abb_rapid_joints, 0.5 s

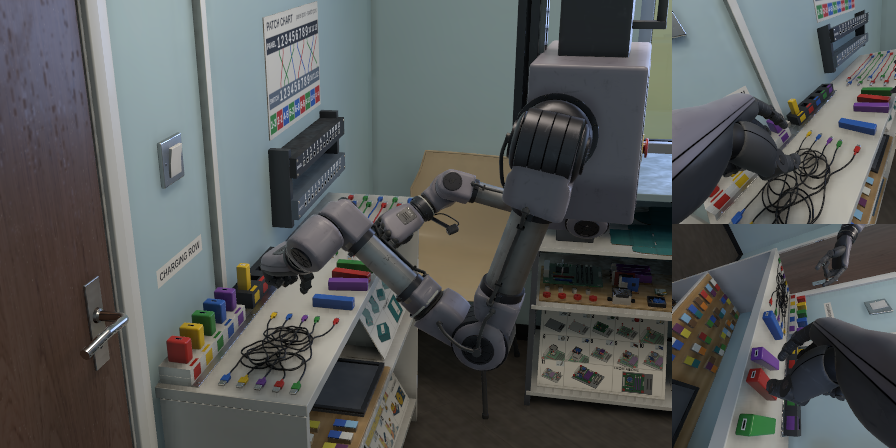R joints -11 29 120 61 -54 -83, 468 -269 67, 66 1 -75, 17 97 16, 9, tips 21 32 125, 23 79 125, 5 34 76, -11 32 67, -26 33 61. L joints 10 -4 122 33 -88 -12, 499 124 154, 7 -40 -91, -86 44 -26, 15, tips 21 -35 124, 25 -95 126, 5 -35 76, -11 -33 67, -26 -32 61. Torso joints 457. Base. Camera -91 1417 785, 34 -88 -34, -93 -36 -3
T_ROB_R: MoveAbsJ [-10.6,28.9,120.4,60.6,-54.1,-82.5], vmax, fine, tool0;
T_ROB_R: g_MoveTo 9.2;
T_ROB_R: Set_thumb [21.0,32.0,124.9];
T_ROB_R: Set_index [23.3,78.6,125.4];
T_ROB_R: Set_middle [5.0,33.9,76.3];
T_ROB_R: Set_ring [-10.6,32.3,67.2];
T_ROB_R: Set_little [-26.0,32.7,60.7];
T_ROB_L: MoveAbsJ [9.8,-3.7,121.8,32.8,-88.2,-11.6], vmax, fine, tool0;
T_ROB_L: g_MoveTo 15.3;
T_ROB_L: Set_thumb [20.8,-34.6,124.5];
T_ROB_L: Set_index [24.9,-95.1,125.8];
T_ROB_L: Set_middle [5.0,-34.5,75.8];
T_ROB_L: Set_ring [-10.6,-32.7,67.2];
T_ROB_L: Set_little [-25.9,-32.3,61.0];
Set_torso [457.2];
Set_base [0.0,0.0,0.0];

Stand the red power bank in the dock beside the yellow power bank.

T_ROB_R: MoveAbsJ [-11.1,28.6,118.2,63.1,-54.3,-93.9], vmax, fine, tool0;
T_ROB_R: g_MoveTo 9.0;
T_ROB_R: Set_thumb [21.0,32.1,124.9];
T_ROB_R: Set_index [23.3,78.5,125.5];
T_ROB_R: Set_middle [5.0,33.7,76.7];
T_ROB_R: Set_ring [-10.1,31.7,67.9];
T_ROB_R: Set_little [-26.3,32.7,60.8];
T_ROB_L: MoveAbsJ [9.7,-3.8,121.9,32.6,-88.2,-11.7], vmax, fine, tool0;
T_ROB_L: g_MoveTo 15.1;
T_ROB_L: Set_thumb [21.0,-34.1,124.7];
T_ROB_L: Set_index [24.7,-95.0,125.9];
T_ROB_L: Set_middle [5.0,-34.5,75.9];
T_ROB_L: Set_ring [-10.2,-32.6,67.5];
T_ROB_L: Set_little [-26.1,-31.9,61.8];
